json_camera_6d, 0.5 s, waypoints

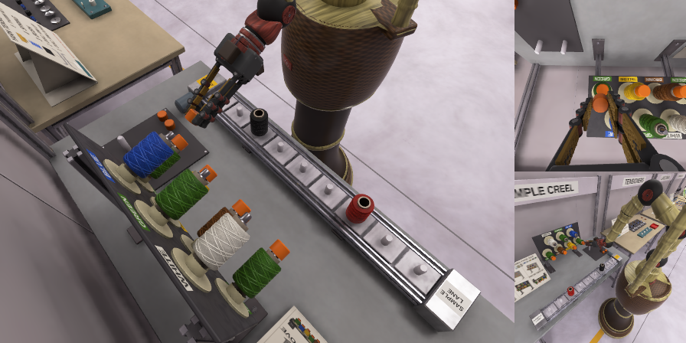R -136 -133 668, -63 75 19, 67 66 -34, 31. Base. Camera 820, -2 -50 -86
{"arm": {"position": [-0.136, -0.133, 0.668], "rotation": [0.376, 0.086, 0.923, 0.675, 0.657, -0.336], "gripper": 0.031}, "base": [0.000, 0.000, 0.000]}

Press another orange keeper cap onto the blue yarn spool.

{"arm": {"position": [-0.121, -0.111, 0.580], "rotation": [0.197, 0.353, 0.915, 0.662, 0.640, -0.390], "gripper": 0.018}, "base": [0.000, 0.000, 0.000]}
